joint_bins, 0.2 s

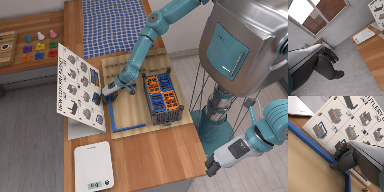R joints 59 19 -84 51 18 -46 79, 634 -214 27, 15 -4 -99, 95 -27 15, 12, tips 15 33 124, 21 60 125, 4 60 125. L joints 87 73 -64 105 76 -80 30, 480 390 393, 0 0 -100, -100 1 0, 40, tips 15 -19 124, 21 -74 125, 4 -74 125. Torso joints 497. Base. Camera 731 475 1027, -23 -51 -83, -88 47 -5

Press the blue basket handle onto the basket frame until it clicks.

128 128 128 128 128 128 128 0 129 136 125 128 123 126 128 125 126 128 128 128 128 128 128 128 106 128 128 128 128 128 128 128 128 128 128 128 128 128
